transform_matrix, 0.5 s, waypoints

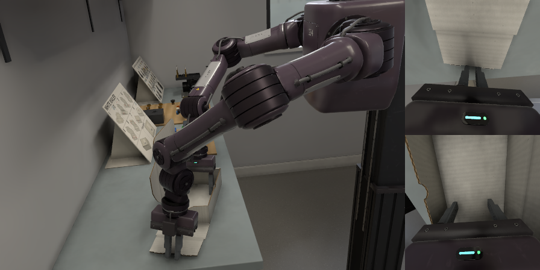R 477 -21 876, 4 16 -99, 99 -15 1, 70. L 525 278 875, 14 14 -98, -97 20 -11, 14. Base. Camera 357 944 1476, 9 -92 -38, -99 -6 -8
right matrix: 0.148 0.988 0.035 0.477 0.975 -0.151 0.162 -0.021 0.165 0.011 -0.986 0.876; gripper: 0.070
left matrix: -0.179 -0.974 0.140 0.525 -0.970 0.198 0.139 0.278 -0.163 -0.111 -0.980 0.875; gripper: 0.014
base: 0.000 0.000 0.000

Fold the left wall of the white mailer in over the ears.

right matrix: 0.151 0.986 0.067 0.477 0.973 -0.160 0.165 -0.020 0.174 0.040 -0.984 0.865
left matrix: -0.064 -0.987 0.147 0.524 -0.992 0.079 0.094 0.273 -0.105 -0.140 -0.985 0.878
